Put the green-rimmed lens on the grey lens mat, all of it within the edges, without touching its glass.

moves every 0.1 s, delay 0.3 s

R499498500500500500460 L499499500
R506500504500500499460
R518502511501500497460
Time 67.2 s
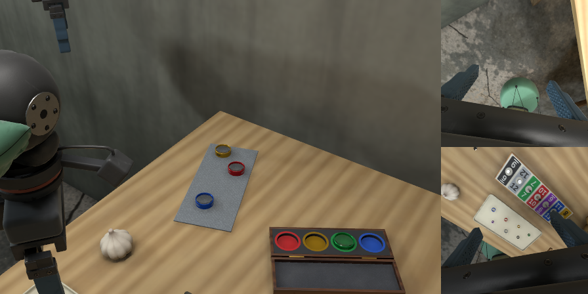C536 R454607342500600500528500404110e388569235 L419604490500600500528500404110e313564558

R531505518501500495470
R540507523501500495500
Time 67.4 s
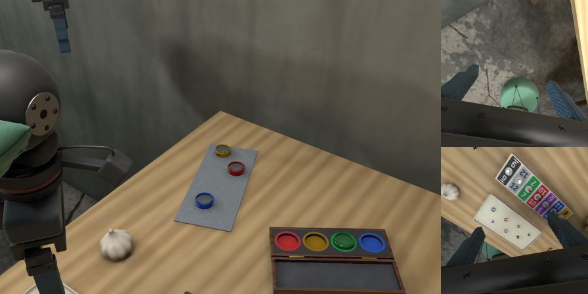C536 R455607342500600500528500404080e389569235 L419604490500600500528500404110e313564558

R545509526501500495500e526504536
R547509527502500495500e525503537
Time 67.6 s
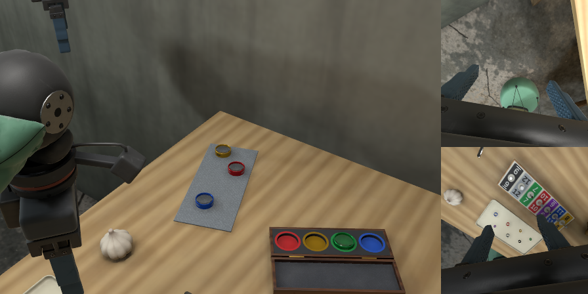C536 R464609347504600501528500404050e392569239 L419604490500600500528500404110e313564558

R546508526502500494500e524504538
R547509526502500494500e525505542
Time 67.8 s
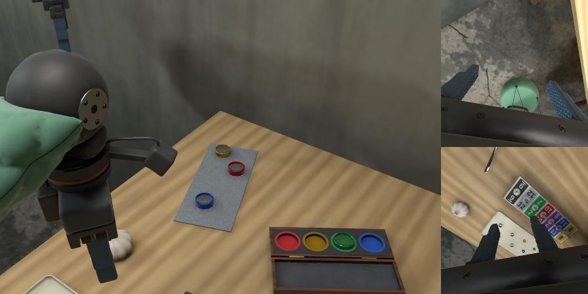C536 R471610351506600502528500404050e397570246 L419604490500600500528500404110e313564558

R545509526501500494500
R546509526501500494500
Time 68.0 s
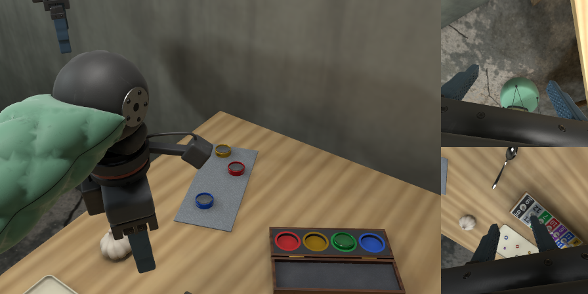C536 R481613356510599503528500404050e401570252 L419604490500600500528500404110e313564558

R546510525502500494500
R547511526502500494500
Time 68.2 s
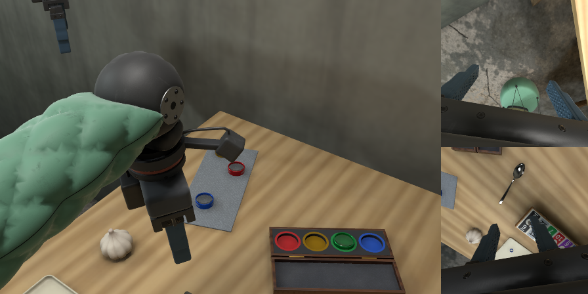C536 R491615361513599504528500404050e405571260 L419604490500600500528500404110e313564558

R545512525501500494500
R546513526501500494500
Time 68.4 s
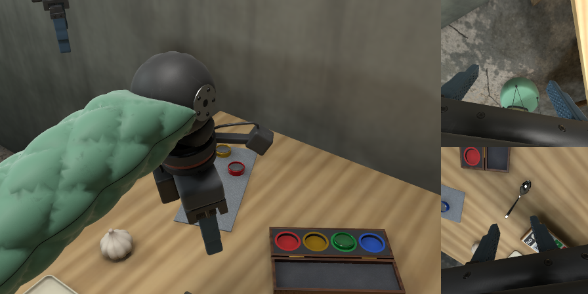C536 R501617367516599505528500404050e409572268 L419604490500600500528500404110e313564558

R546514525502500494500
R544515524502500494500
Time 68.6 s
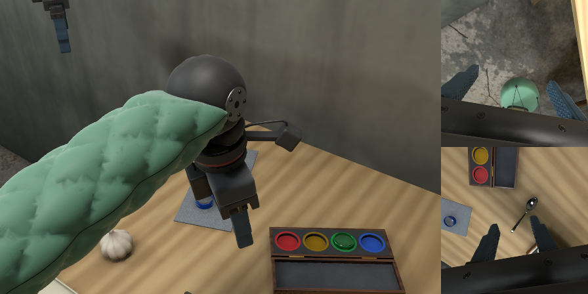C536 R511620372520598506528500404050e413573276 L419604490500600500528500404110e313564558

R544517524502500494500
R544518524501500494500
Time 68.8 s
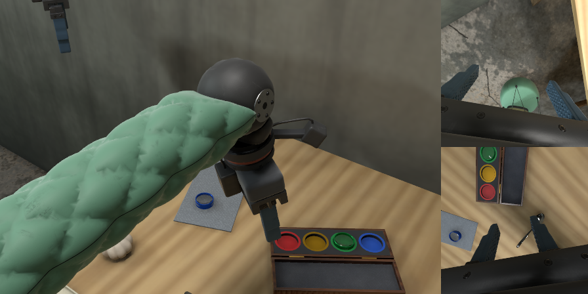C536 R521624377523597507528500404050e416575286 L419604490500600500528500404110e313564558

R543521524501500494500
R540523522502500494500
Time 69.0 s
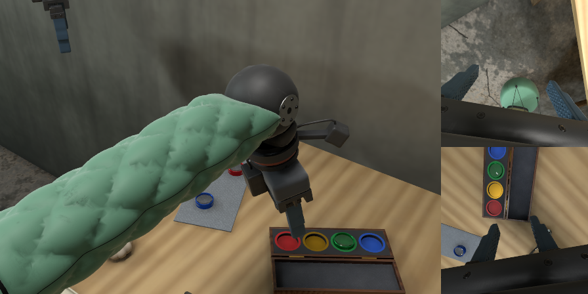C536 R530628382526596508528500404050e418577295 L419604490500600500528500404110e313564558

R535525518502500494500
R529525515501500494500
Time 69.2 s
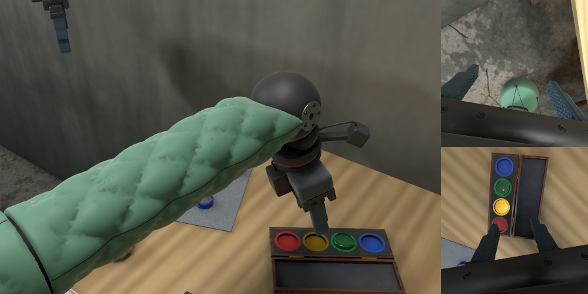C536 R542634389530595509528500404050e420580308 L419604490500600500528500404110e313564558

R519521510501500495500
R510515505501500496500
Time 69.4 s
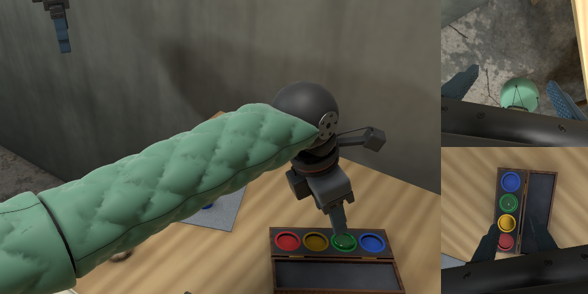C536 R550640393533594510528500404050e421583319 L419604491500600500528500404110e313564558

R504509500
hold
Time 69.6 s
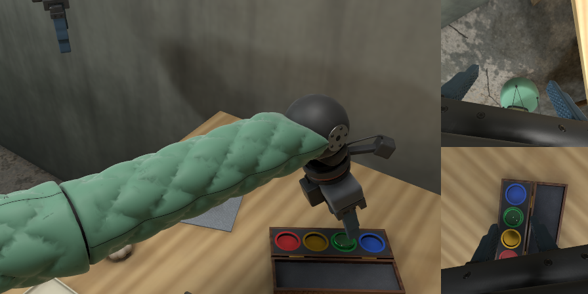C536 R553643395535593511529500404050e421585327 L419604491500600500528500404110e313564559

hold
R497499499
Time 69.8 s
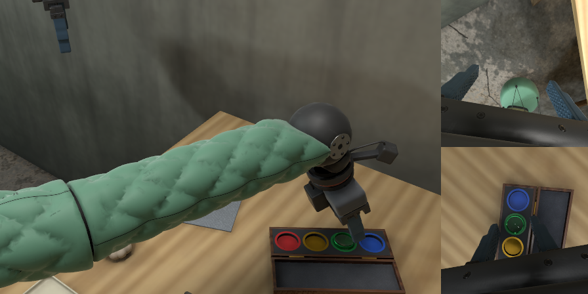C536 R554646395537592511529500404050e420587330 L419604490500600500528500404110e313564559

R498506500500501499500
R498513501
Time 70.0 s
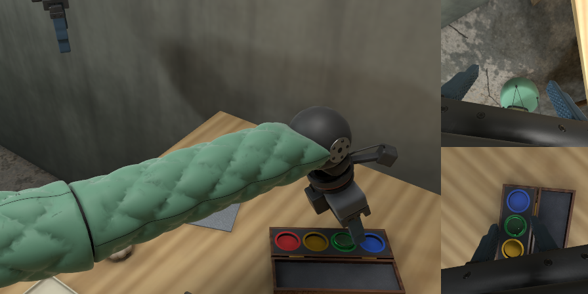C536 R554646395537592511529500404050e420587330 L419604490500600500528500404110e313564559

R498515500
R497511499 L499498499
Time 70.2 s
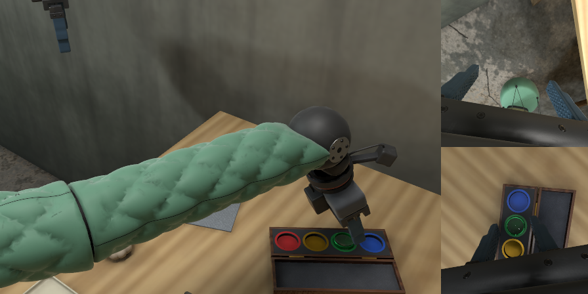C536 R555648396538592511528500404050e420588330 L419604491500600500528500404110e313564559

R497506498
R496503499
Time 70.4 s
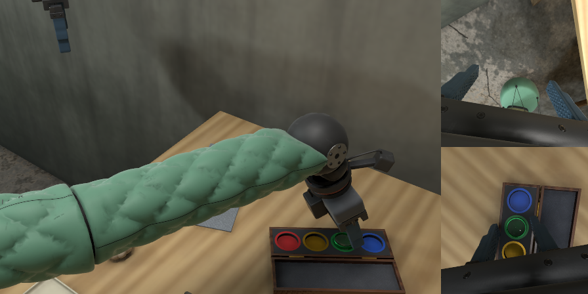C536 R555652396538592510528499404050e420590332 L419604491500600500528500404110e313564559

L499498498
hold
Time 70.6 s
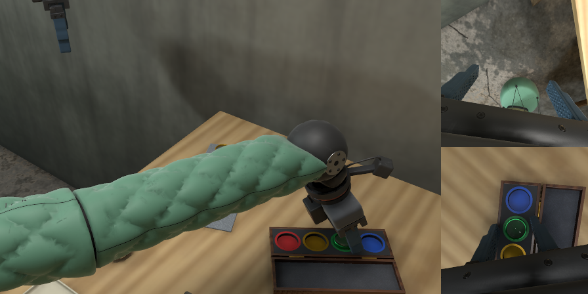C536 R555653396538592510528499404050e420591332 L419604491500600500528500404110e313564559

R498498498500500500460
R497498498501500500460
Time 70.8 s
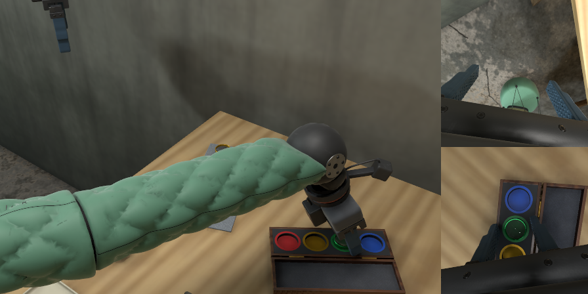C536 R555654396538592510528499404050e420591332 L419604491500600500528500404110e313564559

R497498499501500500460
R497497498500500500466
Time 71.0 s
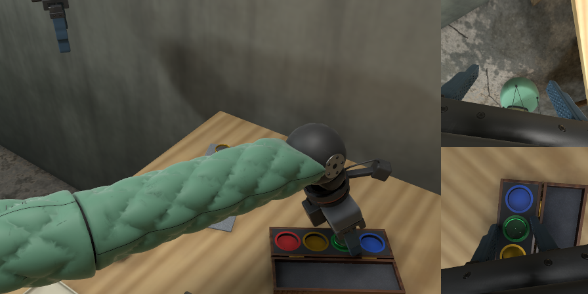C536 R555654396538592510528499404050e420591333 L419604490500600500528500404110e313564559

hold
hold
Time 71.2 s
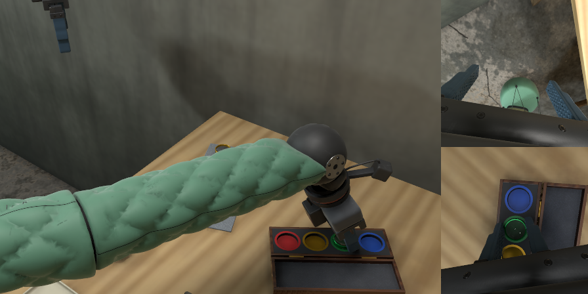C536 R555654396538592511528500404034e420591332 L419604490500600500528500404110e313564559

hold
hold
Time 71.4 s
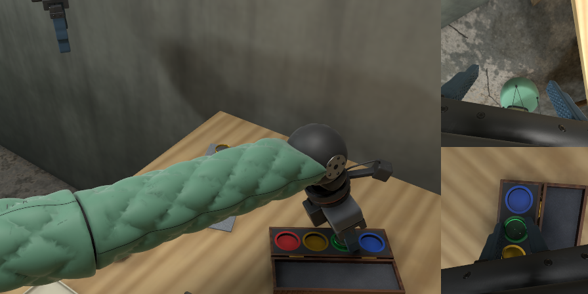C536 R555654396537592511528500404034e420591333 L419604490500600500528500404110e313564559

hold
R497487498
R495476500
R485470508500498499500
R473474517500497499500
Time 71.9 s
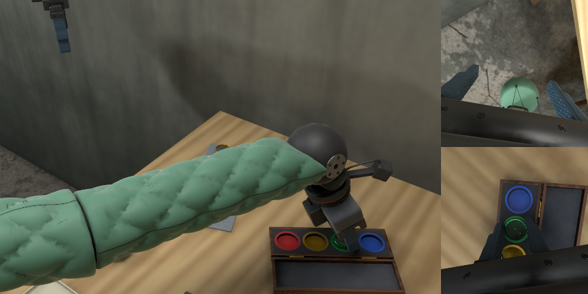C536 R555654396537592511528500404034e420590332 L419604490500600500528500404110e313564559

R463478525501496500500
R456484531501496501500
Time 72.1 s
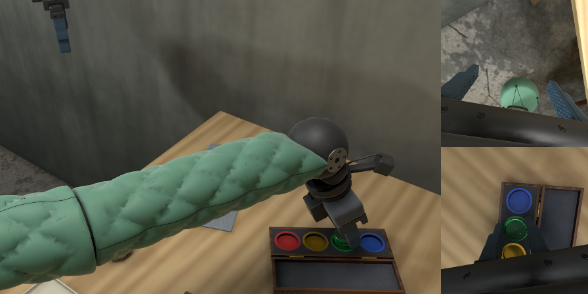C536 R553647398538592511529499404034e420587328 L419604490500600500528500404110e313564559

R453490534500496501500
R452494535500496501500
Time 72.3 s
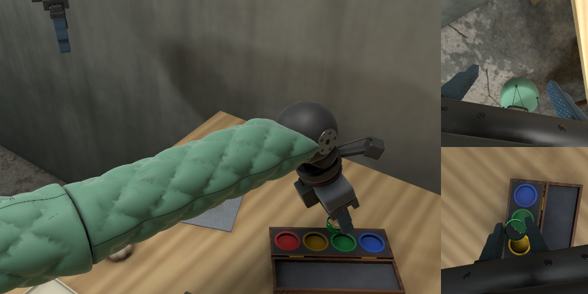C536 R546642403538592512531499405034e421585321 L419604490500600500528500404110e313564559

R452497535500496500500
R452501535501496500500 L499498499
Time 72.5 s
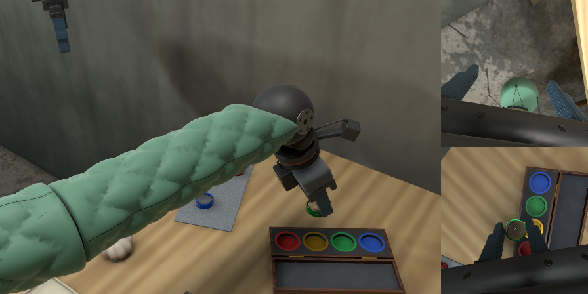C536 R536640410538592513534499406034e421584317 L419604490500600500528500404110e313564559

R453506534500496501500
R455510532500496501500
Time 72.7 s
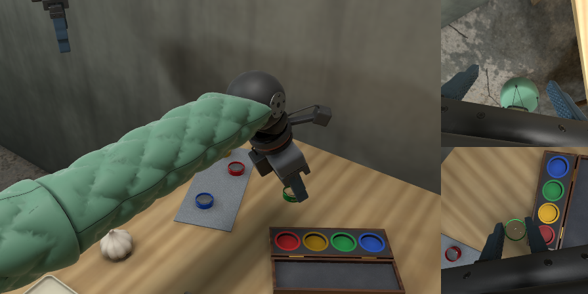C536 R529640416538592514536499407034e421583314 L419604491500600500528500404110e313564559

R459514530500496501500
R467516523500496500500
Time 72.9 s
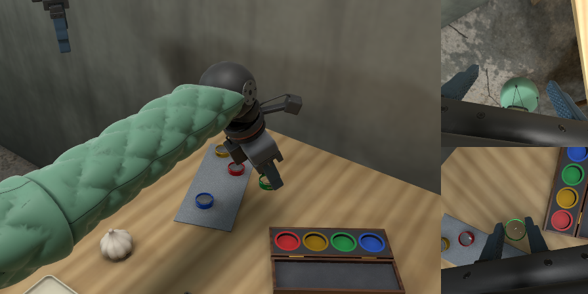C536 R519640423538591515538499408034e420583314 L419604491500600500528500404110e313564559

R478515515500497500500
R487512508 L500498498
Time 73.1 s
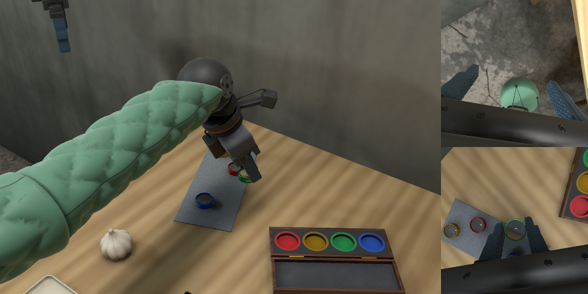C536 R510643430537592516541499409034e420584315 L419604491500600500528500404110e313564559

R494507503501499501500
hold
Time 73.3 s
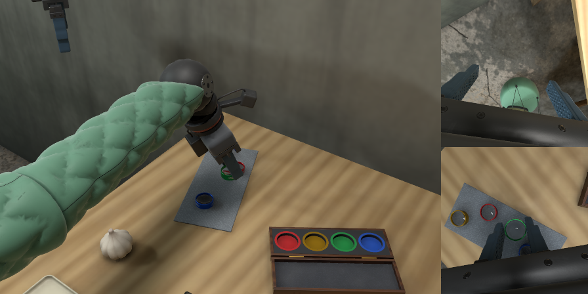C536 R503648435536592517544499410034e420586315 L419604491500600500528500404110e313564558

hold
hold
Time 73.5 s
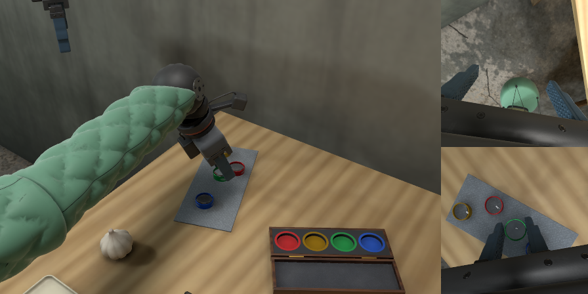C536 R502649436536592517544499410034e420587316 L419604491500600500528500404110e313564558

hold
hold
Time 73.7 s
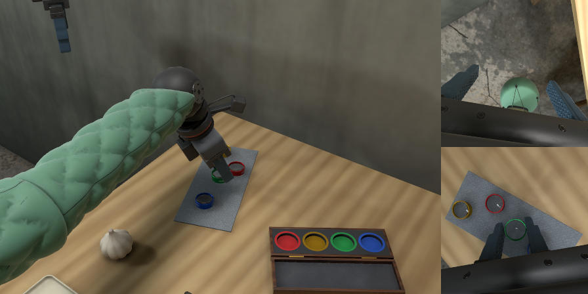C536 R502650436535592518544500410034e420587316 L419604491500600500528500404110e313564558

R498497498
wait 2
R499498498
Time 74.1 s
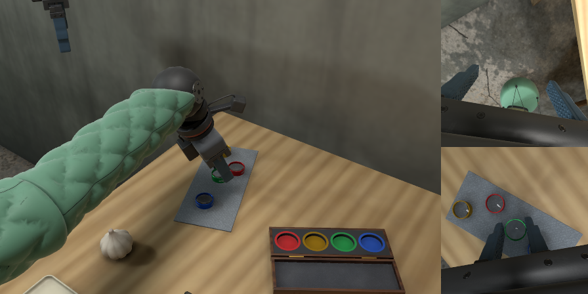C536 R502650436535592518544500410034e420587316 L419604491500600500528500404110e313564558

hold
hold
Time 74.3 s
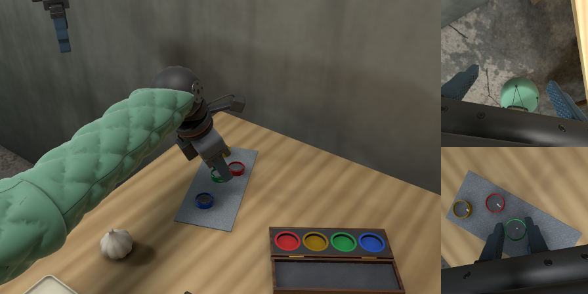C536 R502649436535592518544500410034e420587315 L419604490500600500528500404110e313564558

R500504500
R501512500
R500514500
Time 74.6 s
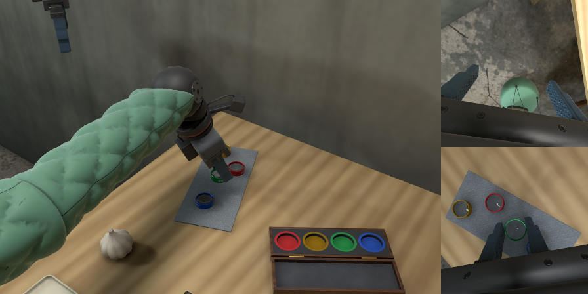C536 R502650436535592518544500410034e420587315 L419604491500600500528500404110e313564558

R500511499
R500505499
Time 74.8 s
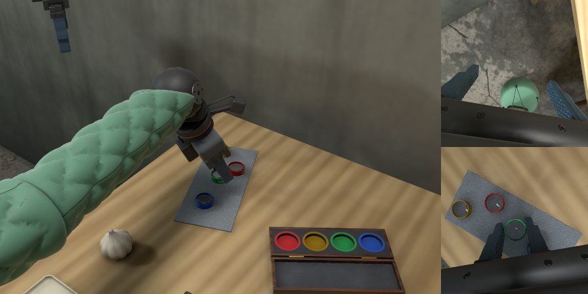C536 R502652436535592517544500410034e420588316 L419604491500600500528500404110e313564558

R499503499
hold
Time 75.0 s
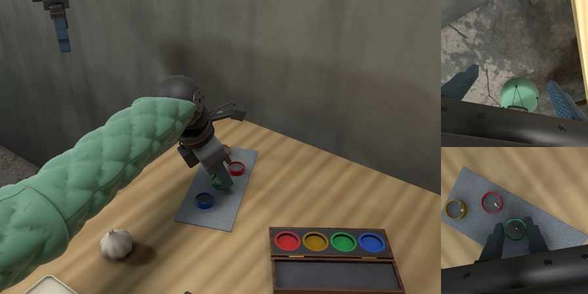C536 R502655436535592518544500410034e420590316 L419604491500600500528500404110e313564558

hold
hold
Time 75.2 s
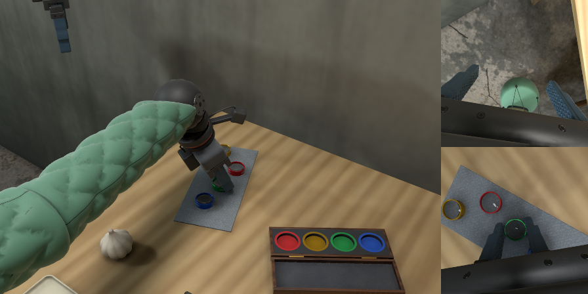C536 R502656436535592518544500410034e420590316 L419604490500600500528500404110e313564558

R499499498500500500513
hold
hold
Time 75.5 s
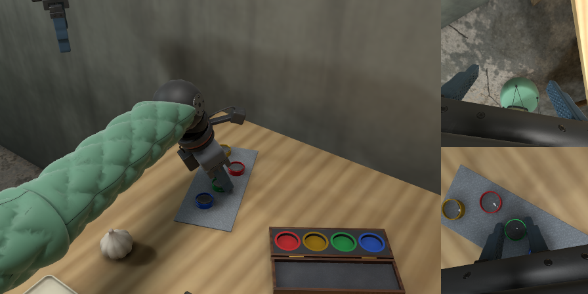C536 R502656436535592518544500410034e420590316 L419604491500600500528500404110e313564558

R500499499
hold
hold
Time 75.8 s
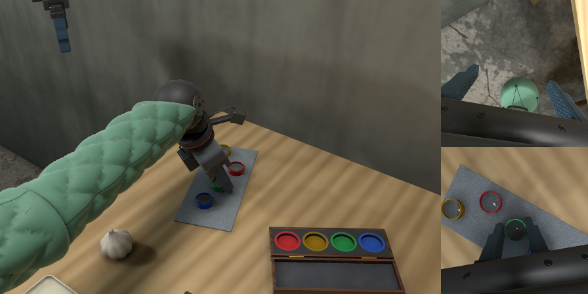C536 R502656436535592517544500410047e420590316 L419604491500600500528500404110e313564558

R499493499
R499482499
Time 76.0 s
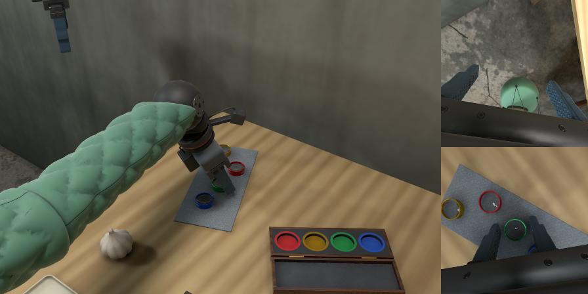C536 R502656436535592518544500410047e420590316 L419604490500600500528500404110e313564558

R499468499
R499454499
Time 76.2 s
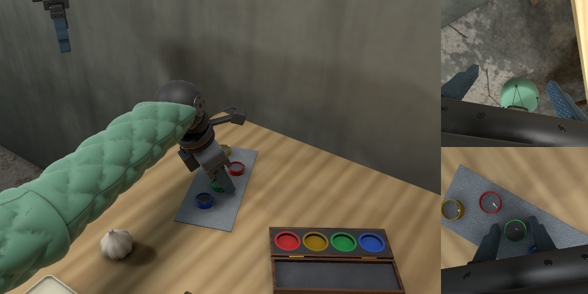C536 R502656436535592517544500410047e420590316 L419604490500600500528500404110e313564558

R498450499
R499454499
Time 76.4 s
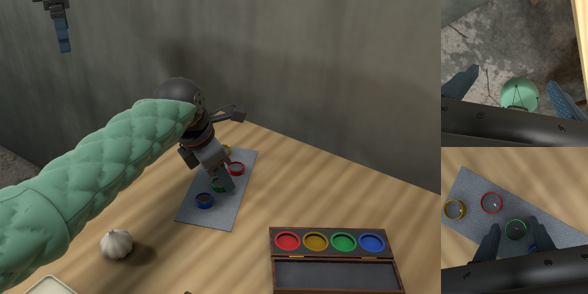C536 R502652436535592517544500410047e420587316 L419604491500600500528500404110e313564558

R500467499
R500482499
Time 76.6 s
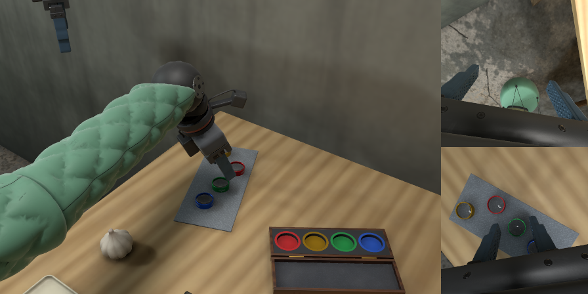C536 R502642436535592518544500410047e421582315 L419604490500600500528500404110e313564558

hold
hold
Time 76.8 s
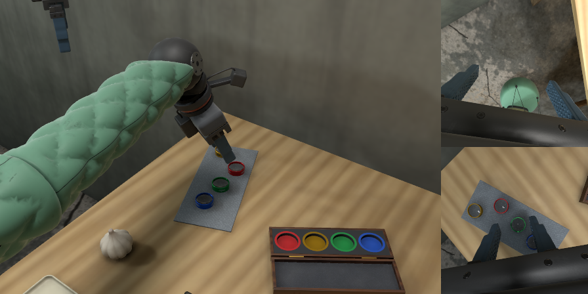C536 R502632436536592518544500410047e421579315 L419604491500600500528500404110e313564558

hold
hold
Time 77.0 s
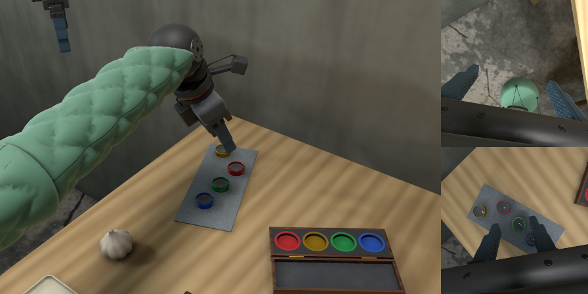C536 R502631436535592518544500410047e421578315 L419604491500600500528500404110e313564558

hold
hold
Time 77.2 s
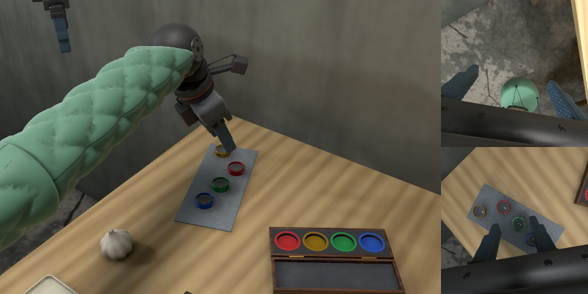C536 R502631436535592518544500410047e421578315 L419604490500600500528500404110e313564558

hold
hold
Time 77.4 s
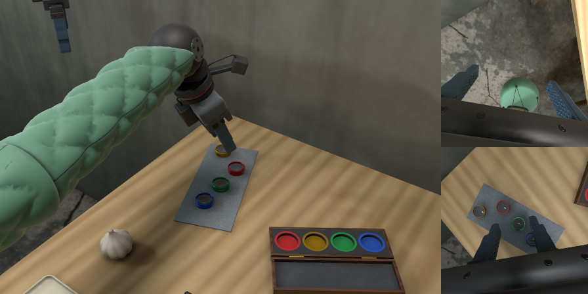C536 R502631436535592518544500410047e421578315 L419604490500600500528500404110e313564558

hold
hold
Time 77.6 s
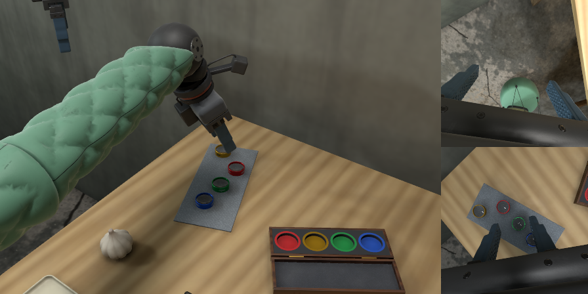C536 R502631436535592517544500410047e421578315 L419604491500600500528500404110e313564558

hold
hold
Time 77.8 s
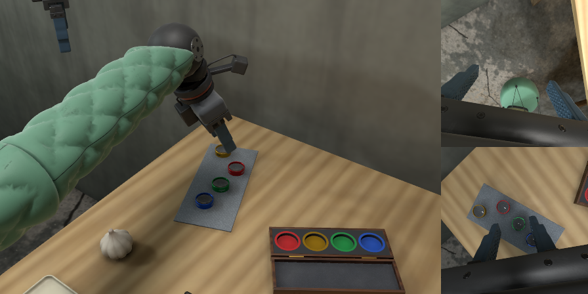C536 R502631436535592517544500410047e421578315 L419604491500600500528500404110e313564558

done
